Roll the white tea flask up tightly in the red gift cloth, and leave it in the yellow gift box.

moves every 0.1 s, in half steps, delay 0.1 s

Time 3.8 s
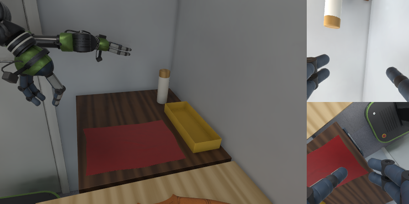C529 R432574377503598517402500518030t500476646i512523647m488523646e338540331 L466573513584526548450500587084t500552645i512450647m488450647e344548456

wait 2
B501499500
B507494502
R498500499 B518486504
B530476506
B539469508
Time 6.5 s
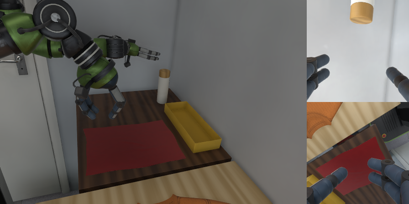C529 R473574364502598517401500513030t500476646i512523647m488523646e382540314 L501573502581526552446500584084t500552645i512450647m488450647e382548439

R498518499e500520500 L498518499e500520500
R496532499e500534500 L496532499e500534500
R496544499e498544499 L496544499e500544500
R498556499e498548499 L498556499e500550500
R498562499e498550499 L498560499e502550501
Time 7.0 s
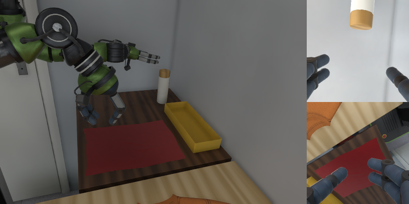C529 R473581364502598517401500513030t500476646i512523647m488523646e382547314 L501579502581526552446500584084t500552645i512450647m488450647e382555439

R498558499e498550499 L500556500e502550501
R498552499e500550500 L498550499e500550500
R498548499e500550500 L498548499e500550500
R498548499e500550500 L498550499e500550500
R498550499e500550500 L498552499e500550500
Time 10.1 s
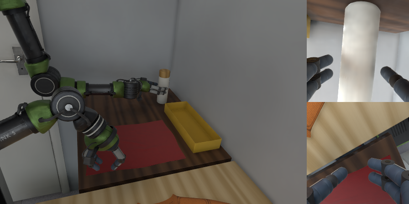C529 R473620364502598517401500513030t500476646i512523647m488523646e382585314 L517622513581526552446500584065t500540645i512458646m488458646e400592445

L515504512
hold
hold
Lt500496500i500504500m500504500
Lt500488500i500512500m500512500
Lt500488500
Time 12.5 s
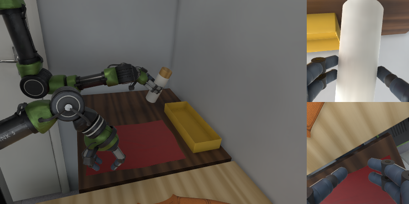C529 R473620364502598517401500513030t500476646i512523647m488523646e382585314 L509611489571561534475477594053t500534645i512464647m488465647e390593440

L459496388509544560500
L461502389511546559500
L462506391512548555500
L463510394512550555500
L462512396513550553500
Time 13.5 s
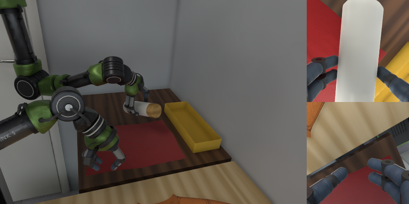C529 R473620364502598517401500513030t500476646i512523647m488523646e382585314 L492617441518597518567474569053t500534645i512464647m488465647e390593437

L467530408516556539500
L470530415516552533500
L473532431513544528500
L479534446510534520500
L487544466505522515500
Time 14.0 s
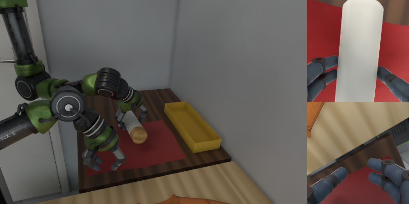C529 R473620364502598517401500513030t500476646i512523647m488523646e382585314 L486624424502596527592488536053t500534645i512465647m488465647e391593435

L491550482
L496548494501504503500
L496540499
L498530499
L498524499
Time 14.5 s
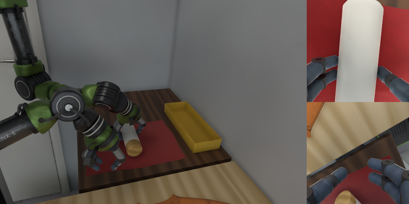C529 R473620364502598517401500513030t500476646i512523647m488523646e382585314 L485634421500596528595491531053t500535645i512465647m488465647e390593436

L500514500
hold
L497506501
hold
hold
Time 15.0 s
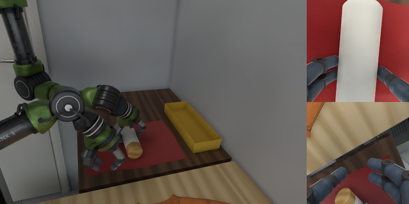C529 R473620364502598517401500513030t500476646i512523647m488523646e382585314 L485636421500596528594490531052t500535645i512465646m488465646e390593436

hold
hold
hold
L498498499
hold
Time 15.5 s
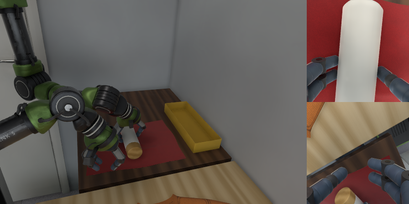C529 R473620364502598517401500513030t500476646i512523647m488523646e382585314 L485636421500596528594490531052t500535645i512465646m488465646e390593436

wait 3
L499502502t500490499i500508499m500509499
Lt500499500i500501500m500501500
Lt500501500i500499500m500499500
Lt500502500i500497500m500497500
Lt500503500i500496500m500497500
L497500501t500506500i500494500m500494500
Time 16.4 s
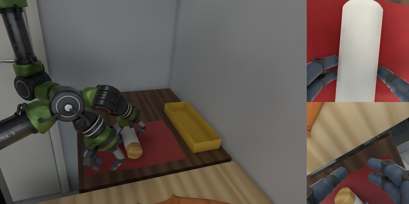C529 R473620364502598517401500513030t500476646i512523647m488523646e382585314 L485636421500596528595491531057t500537645i512463646m488462647e390593436

Lt500506500m500496500
Li500497500
Li500499500
hold
L500490500
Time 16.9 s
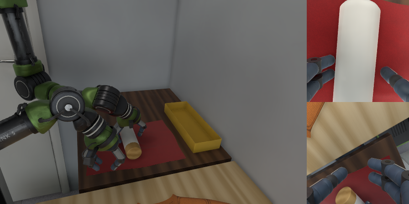C529 R473620364502598517401500513030t500476646i512523647m488523646e382585314 L485636421500596528594491531067t500543645i512458646m488458647e390593436

L499470502
L495446502t500492500i500508500m500508500
L488426504498500499500t500488500i500512500m500512500
L469430510494500500500t500488500i500512500m500512500
L441458522489500500500t500488500i500512500m500512500
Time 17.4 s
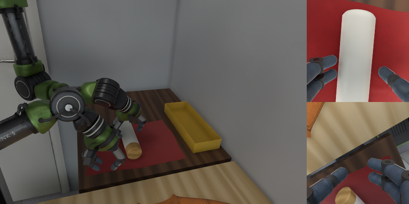C529 R473620364502598517401500513030t500476646i512523647m488523646e382585314 L484627422501596527594491531052t500535645i512466647m488466647e390593436

R494502506498496499500 L417488532487500502500t500498500i500501500m500502500
R486506516496490499500 L406506539485502501500t500493499i500505499m500506499
R475512529492480499500 L403510540483502500500t500496500i500505500m500504500
R466518541490472499500 L403512540483500500500t500494499i500506499m500506499
R461524550486466497500 L402512538483500500500t500500501i500501500m500502500
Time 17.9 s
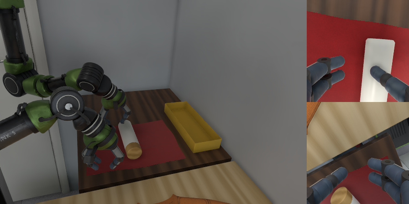C529 R471621367501599514400500505030t500476646i512523647m488523646e385585310 L466625429501599516595494531033t500525645i512475646m488475646e368592444

R457526555485464499500 L405512537485500501500t500497500i500502500m500503500
R457528555485462499500 L406514537485500501500t500491498i500507499m500507499
R458530553487464500500 L412520535485500501500t500498500i500501500m500501500
R463538546490468499500 L424532530487500500500t500502501m500498501
R472548532492476499500 L446546521492500499500
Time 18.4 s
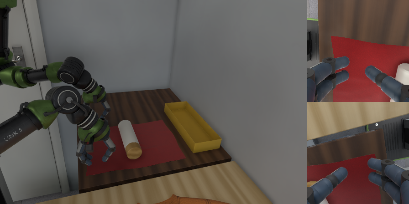C529 R461628379500600503403501477030t500476646i512523647m488523646e395586304 L445628436500600504595499532023t500520644i512479646m488480646e343584448

R483556519494486500500 L468554512496500501500
R493552508 L488552504i500499501m500499500
R499544504500498500500 L497546501t500501500
R500536500 L500538500
R500526500 L500528500
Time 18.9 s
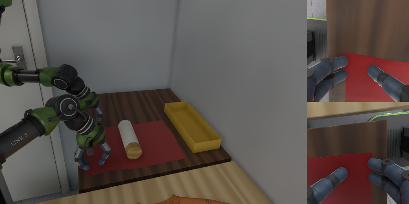C529 R459639382500600500405500469030t500476646i512523647m488523646e397586303 L440639438500600501595500532030t500524646i512476647m488477647e338582447

R498514499
hold
hold
Li500501500
hold
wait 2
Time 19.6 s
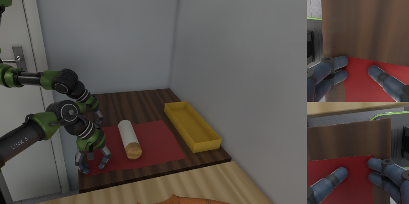C529 R458641382500600500405500469030t500476646i512523647m488523646e397586303 L440641438500600501595500532030t500524646i512477647m488477647e338582447

R502500501
R504500501
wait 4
R500504500 L501504498
R500508500 L502506494
R500510500
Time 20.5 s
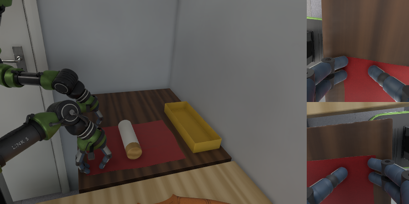C529 R459642382500600500405500469030t500476646i512523647m488523646e397586303 L440641438500600501595500532029t500524646i512477647m488477646e338582447

hold
hold
R501506498t500503500i500497501m500498501 Lt500497500i500503500m500503501
Rt500505500i500496501m500496501 Lt500495500i500505500m500504500
R501504498i500496500 Lm500504500
Rt500505500i500495500m500495500 L502504501t500495500i500505500m500504500
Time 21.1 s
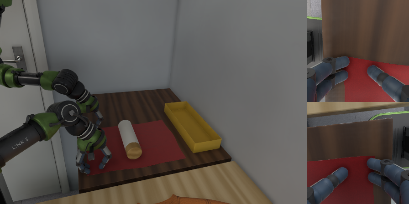C529 R459642382500600500405500469025t500479646i512520647m488521647e397586303 L440641438500600501595500532023t500521645i512481646m488480646e339582447

Rt500505500i500495500m500495500 Lt500495500i500504500m500504500
R500506500t500505500i500495500m500495500 L500504500t500495500i500504500m500504500
Rt500505500i500495500m500495500 Lt500495500i500504500m500504500
Rt500506500i500495500m500495500 Lt500495500i500504500m500504500
Ri500496500m500496500 L498506499t500495500i500504500m500504500
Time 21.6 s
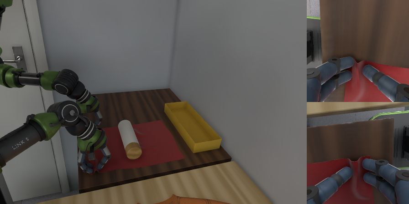C529 R459642382501600500405501469013t500484646i512514646m488514646e397586303 L440642438501600501595499532011t500515645i512487646m488485646e339582447

Rt500506500i500496500m500495500 Lt500495500i500504500m500504500
Rt500506499i500495500m500495500 Lt500495500i500504500
Rt500506499 Lt500496500i500504500m500503500
Rt500506500i500495500m500495500 Lt500496500i500504500m500503500
R499504497i500496500m500496500 Lt500496501i500504501m500503501
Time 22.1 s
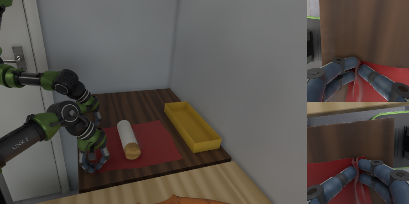C529 R459642382501600500405501469000t500491645i512507646m488507646e397586303 L440642438501600501595499532000t500508645i512492646m488490646e339582447

Rt500505500i500496500m500496500 Lt500496501i500504501m500503501
R499506497t500504500i500495500m500495500 Lt500501500i500505500m500504500
Rt500501500i500495500m500494500 Li500507499m500505500
Rt500513494i500491496m500490496 Li500502499m500506500
Rt500526484i500481489m500480489 L497506501m500505500
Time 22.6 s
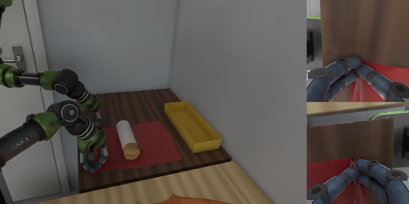C529 R459641382501600500405501469000t500492647i512504648m488505648e397586303 L440641438501600501595499532000t500509646i512496647m488495647e339582447

R501506498t500536475i500473483m500473483 L499504502t500494498i500505498m500503498
Lt500481490i500515493m500512493
Lt500471482i500524487m500520487
R499506497 L500506500t500468478i500527484m500524485
L498504499
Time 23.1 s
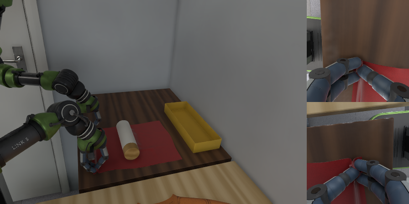C529 R459641382501600500405501469000t500493646i512503647m488504647e397586303 L440642438500600501595499532000t500507645i512497646m488497646e339582447

hold
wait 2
R499504497499500502500
R493496495498502506500 L496494501496498505500
R487486493496506511500 L492484499494496511500
R482476492495510520500 L487474495492492516500
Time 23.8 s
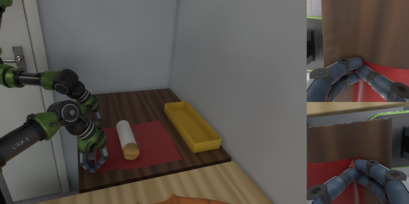C529 R458641382498600499405498470000t500493646i512503647m488504647e397586304 L440641438498600499594502533000t500507645i512497646m488497646e339583446

R480470491494512523500 L481468493490490522500
R477468492493514527500 L477466494489486526500
R475468491493516527500 L476466496489484526500
R477470492493516525500 L476470496491486525500
R480474491494514523500 L479474495492488523500
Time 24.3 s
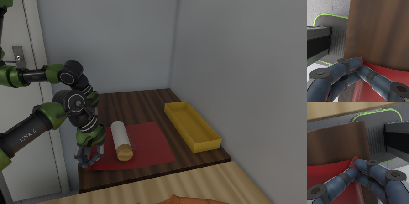C529 R453634380479598496404478481000t500493646i512503647m488504647e398588309 L435634436481598490589521541000t500507645i512497646m488497646e344585443

R486480493495510520500 L482480496493490519500
R489484494497506514500 L488484498495492513500
R493490495497504508500 L492490499497496509500
L496494501499498504500
hold
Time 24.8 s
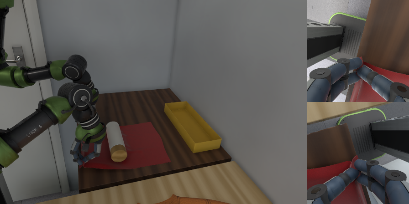C529 R450630379469595496406469487000t500493646i512503647m488504647e399589313 L432630435473595485584531544000t500507645i512497646m488497646e348587442

hold
hold
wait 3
R512488502 L511488506
R525472507 L524472510
R543454511 L542454515
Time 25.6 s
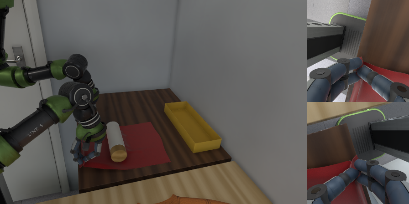C529 R452628380469595496406468487000t500493646i512503647m488504647e401590315 L434628436473595485584531544000t500507645i512497646m488497646e350588441

R554446515 L553446519502498501500
R566444519 L564444522
R571448521 L572448525
R577456523 L577456527
R582468525 L581466528
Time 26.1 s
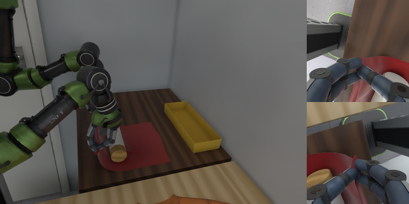C529 R466617385469595496406468487000t500493646i512503647m488504647e411593329 L448617440473595485584531545000t500507645i512497646m488497646e369592439

R586482526 L583482529
R586496526 L585496530
R581512524 L579512528
R575524522 L574522526
R564534518 L562534522
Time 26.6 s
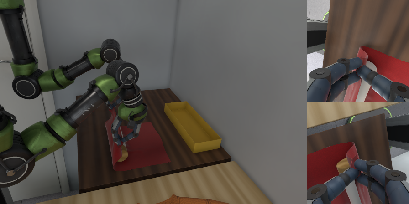C529 R484617391468595495406468487000t500493646i512503647m488504647e424593341 L466617446472595485584532545000t500507645i512497646m488497646e388593440

R554542515 L553542519
R541546510 L539546516
R532546507501500496500 L530546512
R518544502 L516544508
R510542501 L509540505
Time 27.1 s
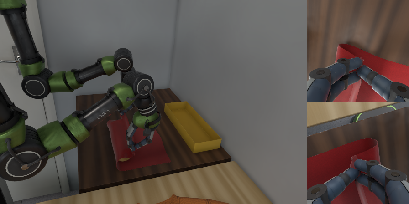C529 R493627393469595496406468487000t500493646i512503647m488504647e428592343 L475627449472595485584532545000t500507645i512497646m488497646e393593440

R503536499 L501534503
R499530497 L497530501
R497520497
R497510497 L496510501
hold
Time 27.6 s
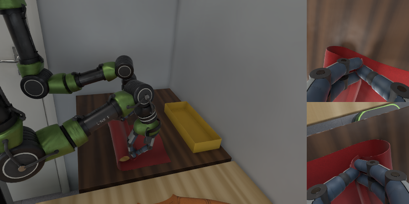C529 R493632394469595496406469487000t500493646i512503647m488504647e427592342 L475632449472595485584531545000t500507645i512497646m488497646e392593440

hold
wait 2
R504500499t500533477i500475485m500474484 L502500505t500470480i500524485m500522486
R508500501t500523485i500484490m500484490 L507500505t500480488i500515491m500513492
R513502500t500503495i500502497m500501497 L511502506t500498497i500498498m500497498
R513502500t500490500i500512500m500512500 L511502506t500510501i500487500m500487501
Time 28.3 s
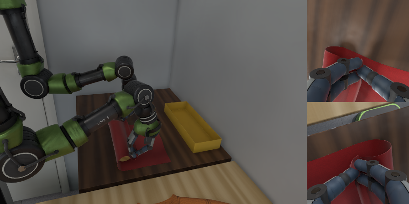C529 R494633394469595496406469487000t500493646i512504646m488505647e427592343 L476633450472595485584531545000t500507644i512497646m488497645e393593440

R512502502t500488501i500514501m500513501 L511502506t500512501i500486500m500486501
R511500504t500486502i500514502m500513501 L511500504501500498500t500513502i500486501m500487502
R511498504t500494501i500506501m500506501 L511498504t500506501i500494501m500494501
R513496505499500497500t500499500i500501500m500501500 L513496505501500496500t500501501m500499501
R519492507500500494500 L519490507502500494500t500499500m500501500
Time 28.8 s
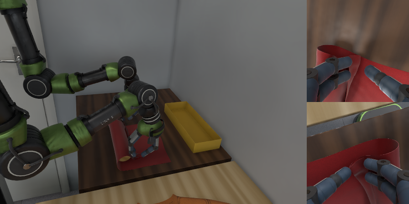C529 R497633394469595496406469487021t500481646i512518647m488518647e430592344 L479633451473595486584531545020t500519645i512482646m488482647e395592441

R523482508501500492500 L523482506504500495500t500504500i500495500m500495500
R517464506 L523468506t500513500i500487500m500487500
R507448505499500496500t500505500i500496500m500495500 L521454507503500497500t500521500i500479500m500479500
R485440512495506485500i500495500 L521444520506496489500t500526500i500474500m500474500
R464442524491510471500t500505500i500495500m500495500 L524444536511492481500
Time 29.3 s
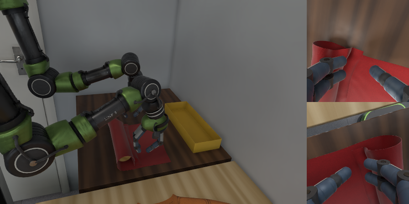C529 R501626396474596495405473487015t500484646i512516647m488515647e432591346 L484627453476596488585527546048t500534646i512468647m488468647e400592441

R440460538488514456500t500505500i500495500m500494500 L523456548517488474500
R428480547488514443500t500505500i500495500m500494500 L523472557521486471500
R423494549493508434500t500505500i500495500m500494500 L522484559521484469500
R426500548499498430500t500506500i500495500m500494500 L522488559522484467500
R430504543507486431500t500503500i500497500m500498500 L521490554521484469500
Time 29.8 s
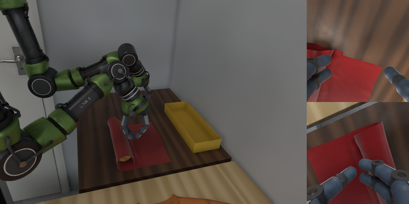C529 R488620405512599489401512496000t500491646i512509647m488507647e419593339 L490619465497600499583503556079t500549646i512453647m488453647e396592442

R433506540515478433500t500509496i500493497m500493497 L520490552521486471500
R439510536519470439500t500519489i500484492m500484492 L517490542517488476500
R444512533520464443500t500528481i500477487m500476486 L512492532513492481500
R450512527518464453500t500522486i500482491m500481490 L507496517508496488500
R458512523517468464500t500514492i500488494m500487493
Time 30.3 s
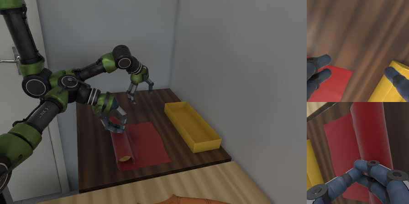C529 R476621414558581507420558483000t500501642i512502644m488501645e414592321 L494618475515598513575481563079t500549646i512452647m488453647e392593441

R471518515513478475500t500505497i500495498m500494497
R484526509507486486500t500499500i500499500m500499500
R492520504t500495502i500503501m500503501
Ri500503501
R498502499t500497501 L498498499
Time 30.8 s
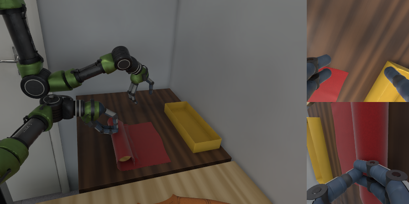C529 R471625417567571521433571478000t500498643i512503645m488502646e414592316 L495618475516598514575479563079t500549646i512452647m488453647e391593441

hold
Rm500502501
Rt500497501
hold
Ri500502501
R497498497
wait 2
Rt500497500i500502500m500502500
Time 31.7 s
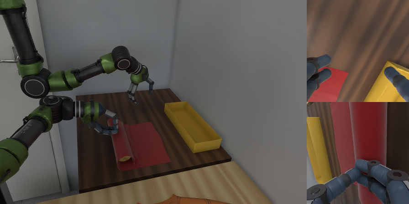C529 R471625417567571521433570478000t500495643i512506646m488504646e414591315 L495618475516598514575479563079t500549646i512452647m488453647e391593441

hold
Ri500501500
R503504503
R510514508503498499500t500504498i500495498m500497498
R518520510503498497500t500517491i500486493m500486493
R522520510504500495500t500526482i500477487m500478487
R532512511503500491500t500520487i500483490m500483490
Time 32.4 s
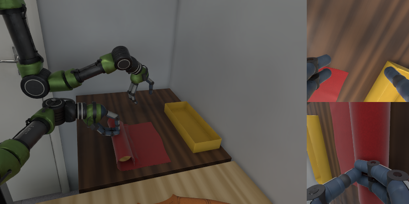C529 R474628418568570523434572478000t500500640i512501644m488501644e414592317 L495618475516598514575479563079t500549646i512452647m488453647e391593441

R548502515505500485500t500518489i500484491m500484491
R561498519507500481500t500520487i500482490m500482490
R569498522507500479500t500521487m500482490
R573500521505500479500t500521486i500483490
R573500521506500477500t500521486
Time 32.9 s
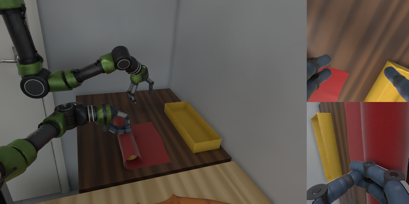C529 R487627423577559525444581482000t500502640i512497642m488497642e413593324 L494618475516598514575479563079t500549646i512452647m488453647e392593441

R573500521506500477500m500484490
R571498521508500477500
R571496523508500477500t500521486m500483490
R571498523508500477500
R571502523508500477500i500484490
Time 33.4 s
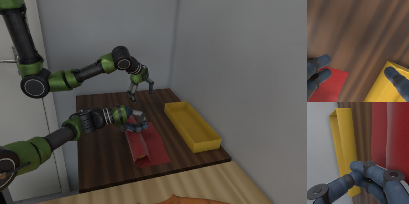C529 R503625428585544528458590486000t500502640i512497643m488497643e416593334 L494618475516598514575479563079t500549646i512452647m488453647e392593441

R569504522507500479500t500521486
R561504519507500481500
R550504515506500483500
R531490509
R512470502
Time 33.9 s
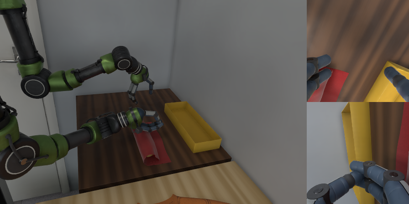C529 R516626433590532530470595491000t500503640i512497643m488498643e422593344 L495618476516598514575479563079t500549646i512452647m488453647e391593441

R491464497498500506500
R468476489493500519500
R449492482489500530500
R436504478487500538500
R431508478487498542500t500516489i500488493m500487492
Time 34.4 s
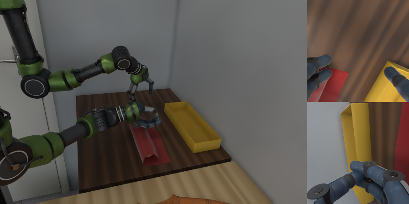C529 R510622430584547527456588486000t500503640i512497643m488498643e417593337 L494618475516598514575479563079t500549646i512452647m488453647e391593441

R433510479487498542500t500510493i500493496m500491495
R441508481489498538500t500505497i500498499m500496498
R452506485489500530500t500499500i500502501m500500501
R466504488493500521500t500493503i500506503m500505503
Rt500493503i500506503m500505503
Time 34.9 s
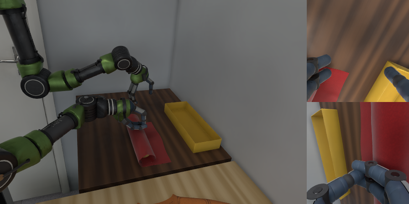C529 R497625426569569523434572478000t500501641i512501644m488500645e414593330 L495618475516598514575479563079t500549646i512452647m488453647e391593441

R492500497t500493502
Ri500505502m500504501
Ri500505502m500504501
Ri500506502
R491502497t500493502m500505502
R475506491
